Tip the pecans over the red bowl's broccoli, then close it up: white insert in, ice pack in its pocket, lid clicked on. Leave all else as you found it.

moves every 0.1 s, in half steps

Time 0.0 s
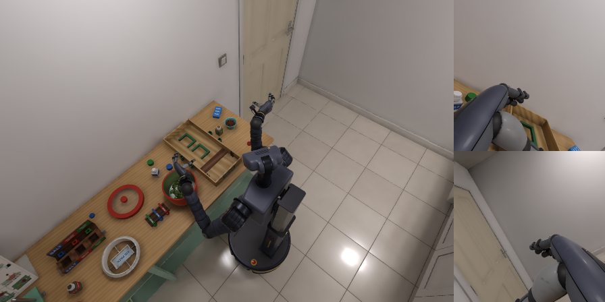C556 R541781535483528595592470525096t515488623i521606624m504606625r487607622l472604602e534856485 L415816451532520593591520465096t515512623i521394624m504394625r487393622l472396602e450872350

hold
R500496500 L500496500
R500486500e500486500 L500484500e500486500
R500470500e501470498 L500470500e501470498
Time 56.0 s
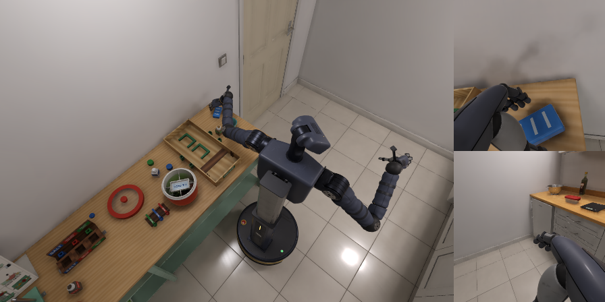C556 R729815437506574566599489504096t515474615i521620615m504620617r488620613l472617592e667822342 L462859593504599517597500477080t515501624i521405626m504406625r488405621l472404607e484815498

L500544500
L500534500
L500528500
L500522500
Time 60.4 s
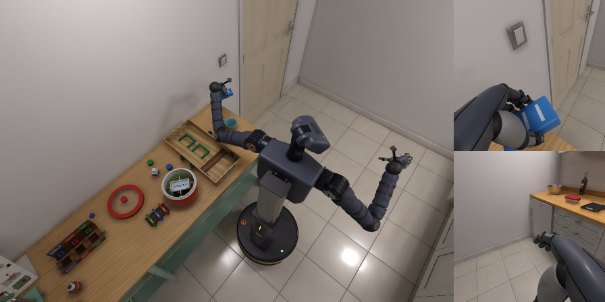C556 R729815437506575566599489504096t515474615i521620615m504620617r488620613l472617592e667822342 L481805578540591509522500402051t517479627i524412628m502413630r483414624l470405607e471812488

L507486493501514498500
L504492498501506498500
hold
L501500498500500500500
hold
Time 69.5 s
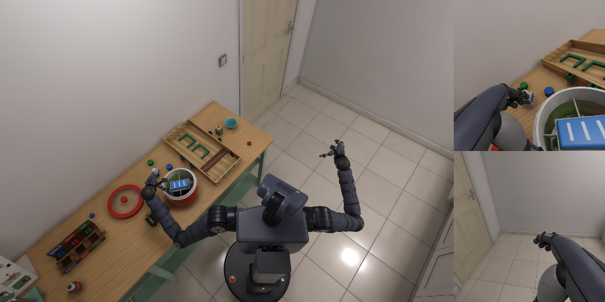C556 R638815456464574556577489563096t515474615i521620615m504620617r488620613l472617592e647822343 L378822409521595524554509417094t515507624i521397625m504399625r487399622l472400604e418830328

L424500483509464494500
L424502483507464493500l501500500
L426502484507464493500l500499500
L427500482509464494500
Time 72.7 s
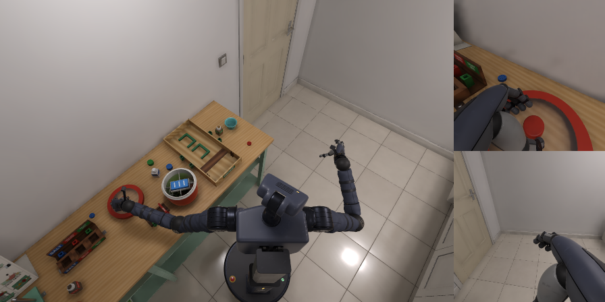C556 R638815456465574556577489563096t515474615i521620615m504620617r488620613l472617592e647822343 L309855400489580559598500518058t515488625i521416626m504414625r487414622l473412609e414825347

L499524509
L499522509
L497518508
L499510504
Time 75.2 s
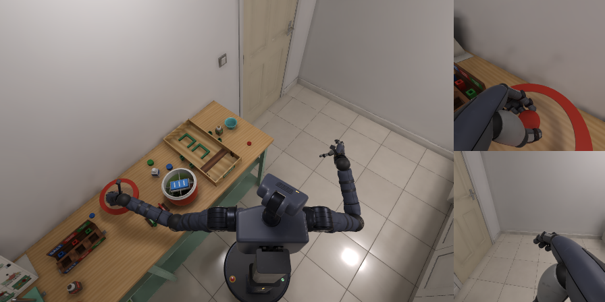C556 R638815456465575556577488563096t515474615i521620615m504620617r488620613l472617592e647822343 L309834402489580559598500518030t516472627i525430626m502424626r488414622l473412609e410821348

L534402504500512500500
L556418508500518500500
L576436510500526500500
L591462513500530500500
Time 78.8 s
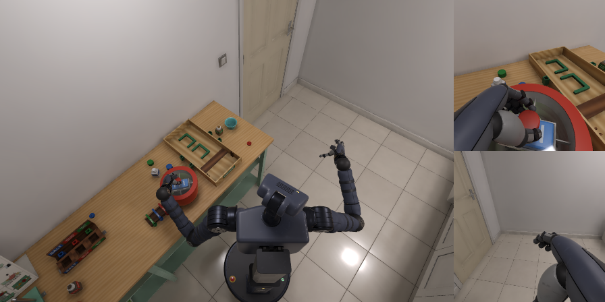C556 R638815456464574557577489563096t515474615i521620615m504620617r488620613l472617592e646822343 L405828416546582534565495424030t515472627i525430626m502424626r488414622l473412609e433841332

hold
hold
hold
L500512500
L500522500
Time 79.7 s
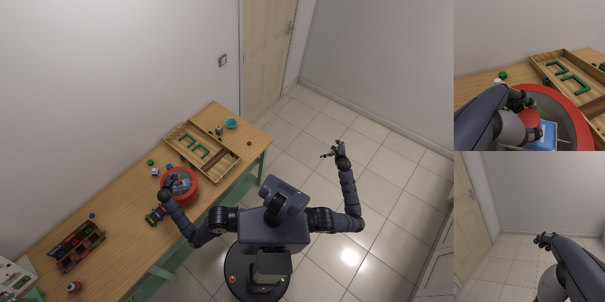C556 R639815455464574557577489563096t515474615i521620615m504620617r488620613l472617592e646822343 L404829415544582537565499424029t518472627i526429626m503426626r490414620l473412609e435841331

hold
hold
L499548504
hold
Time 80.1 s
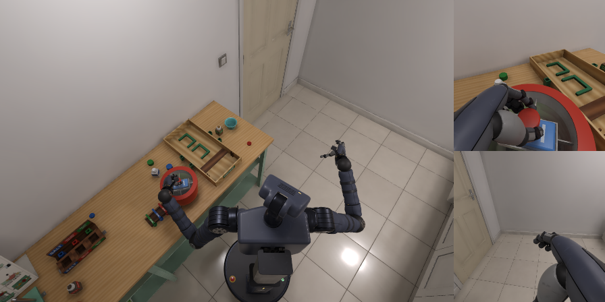C556 R639815455464574557577489563096t515474615i521620615m504620617r488620613l472617592e646822343 L405830415542582538565501424028t520471627i526429626m503427625r490414620l473412609e436842330

hold
L498538503
L498528503
L498518503
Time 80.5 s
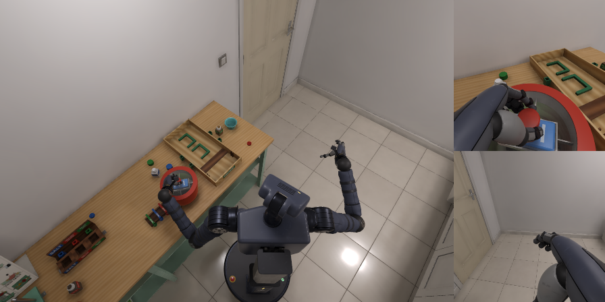C556 R639815455464574557577489563096t515474615i521620615m504620617r488620613l472617592e646822343 L405829416543583536566499424028t519471627i526429626m503427625r490414620l473412609e435842331

L498508503
L499500502
L499494502
L499492502
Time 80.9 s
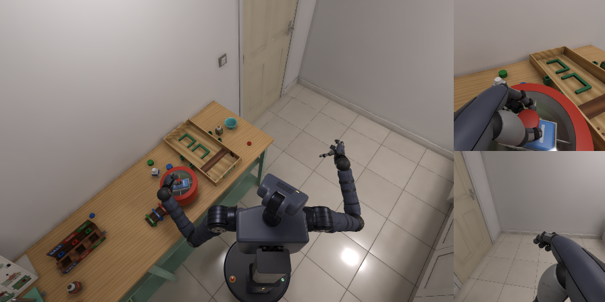C556 R638815456464575556577489563096t515474615i521620615m504620617r488620613l472617592e647822343 L404829416545583534566496425028t516471627i525430626m502426626r489413620l473412609e434841331

hold
Lt502469490r499502501
Lm502515494r499503501
Lt503469489
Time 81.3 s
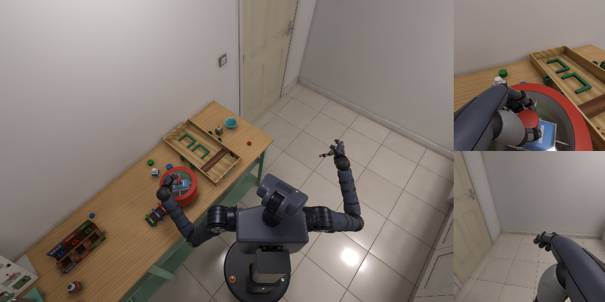C556 R638815456465575556577488563096t515474615i521620615m504620617r488620613l472617592e647822343 L404829416545582534566495425028t515471627i525431626m501426626r489413621l473412609e433841332

Lt503468489i498513496
L502496501t503472491i498511497m502513495
Lt501488497i499505499m501506498r500501500
Lt500501500i500499500m500499500r500499500l500499500
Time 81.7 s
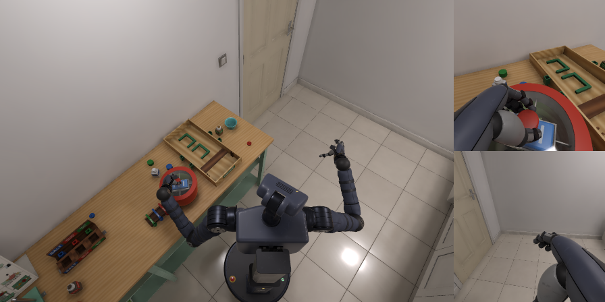C556 R638815456465575557577488563096t515474615i521620615m504620617r488620613l472617592e647822343 L404829416545582534565495425029t515472627i525431626m501426626r489413620l473412609e433841332

Lt500502500i500498500m500498500r500498500l500498500
Lt500503500i500497500m500497500r500496500l500497499
Lt500503500i500496500m500496500r501495500l500496499
Lt500512498i499490500m501491499r500494500l500492497
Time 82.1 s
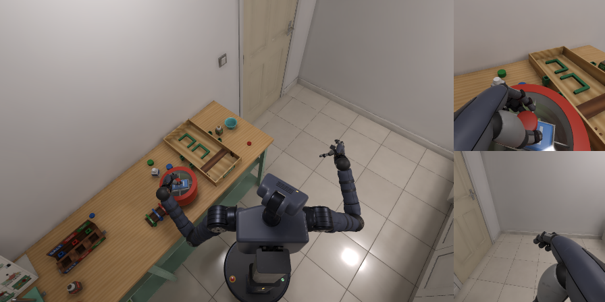C556 R638815456465575556577489563096t515474615i521620615m504620617r488620613l472617592e647822343 L405828416546582534565494424037t515476627i525426626m502421626r488408620l473407608e433841332

Lt500518498i498484500m501485499r500486501l499488494
Lt500522498i498478500m501484500r500489501
Lt500517498i498483499m501484499l500493496
Lt500509499i498493499m501493499r500496500
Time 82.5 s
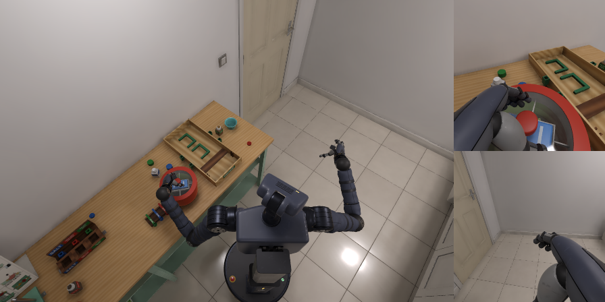C556 R638815456465575556577489563096t515474615i521620615m504620617r488620613l472617592e647822343 L405828416547582534565494424081t515498624i522404625m503402626r488396621l473399604e433841332

Li499502499m501499499
Li499503500m501505500
L498492499m501505500l499499500
L497480498r500502500l499501500
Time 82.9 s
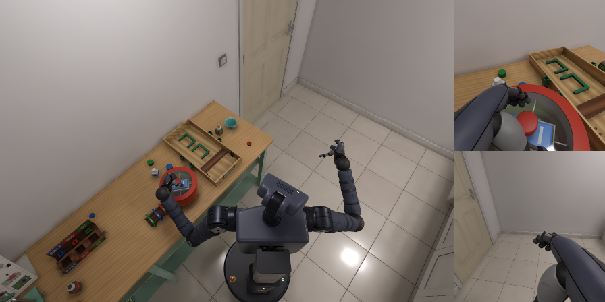C556 R638815456464574556577489563096t515474615i521620615m504620617r488620613l472617592e646822343 L404827416547582534565494424079t515500624i521406625m504406625r488393621l472397603e432840332

L495462494r500504500l499502501
L493448490r500506500l500504502
L512440476r500506500l500502501e460476487
L538436461r500506500l500503502e455468449
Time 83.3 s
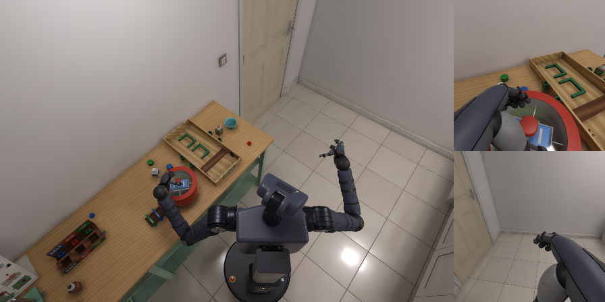C556 R638815456464575556577489563096t515474615i521620615m504620617r488620613l472617592e647822343 L406815412546582534565494424079t515500624i521406625m504406625r488400621l472401605e426836333

L557438447r500506500l500503502e459460427
L567444444r500505500l500504502e466458424
L566452449e474466443
L558458456e477468457
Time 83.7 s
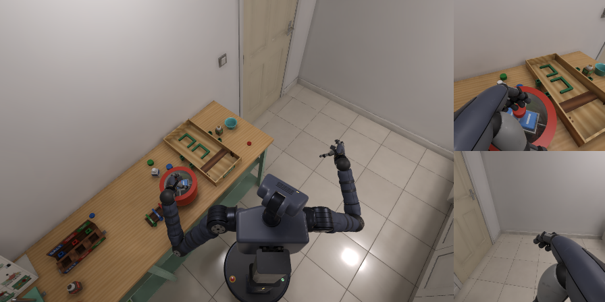C556 R638815456464574557577488563096t515474615i521620615m504620617r488620613l472617592e647822343 L418804401546582534565495424079t515500624i521406625m504406625r488405621l472405607e418828318

L545466468e478468462
L531478478e484470467
L514488488e491482479
L503496495
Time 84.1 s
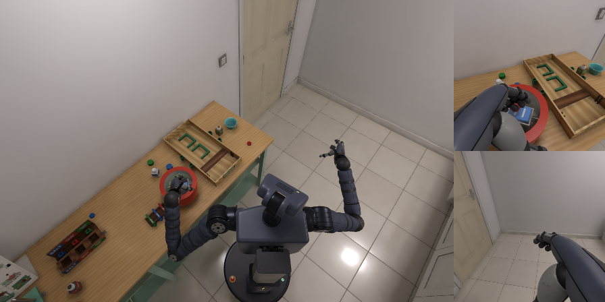C556 R638815456465574557577488563096t515474615i521620615m504620617r488620613l472617592e647822343 L425799396546582534565495424079t515500624i521407625m504406625r488406621l472405607e415822311

hold
hold
hold
hold
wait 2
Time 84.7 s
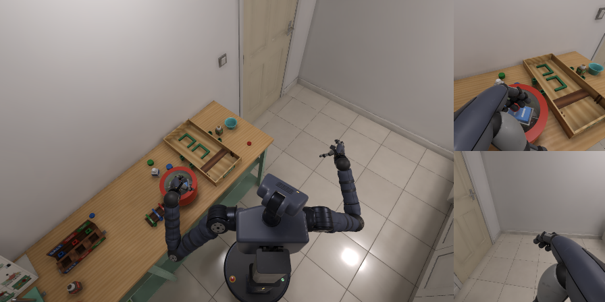C556 R638815456465574556577489563096t515474615i521620615m504620617r488620613l472617592e647822343 L425799396547582534565494424079t515500624i521407625m504406625r488406621l472405607e414822311

hold
hold
hold
hold
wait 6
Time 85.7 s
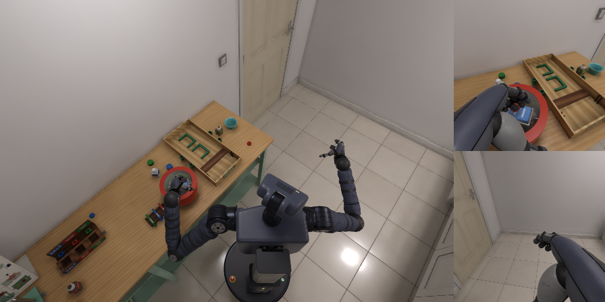C556 R638815456465574556577489563096t515474615i521620615m504620617r488620613l472617592e647822343 L425799396547582534565494424079t515500624i521407625m504406625r488406621l472405607e414822311

done
